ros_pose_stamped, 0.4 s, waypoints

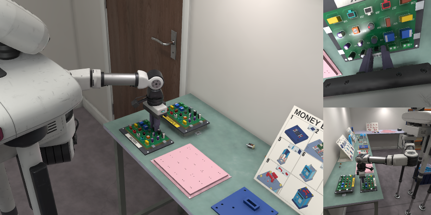R 755 131 34, 0 0 -100, 15 99 0, 19. Base. Camera -142 -839 953, 59 61 -53, 72 -69 1
pose: {position: {x: 0.7549, y: 0.1310, z: 0.0337}, orientation: {x: -0.076, y: -0.997, z: -0.001, w: 0.001}}
gripper: {position: 0.0193}
base: {forward: 0.0000, left: 0.0000, turn_left: 0.000}

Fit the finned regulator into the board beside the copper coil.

pose: {position: {x: 0.7549, y: 0.1310, z: 0.0327}, orientation: {x: -0.076, y: -0.997, z: -0.001, w: 0.001}}
gripper: {position: 0.0343}
base: {forward: -0.0001, left: -0.0001, turn_left: 0.000}
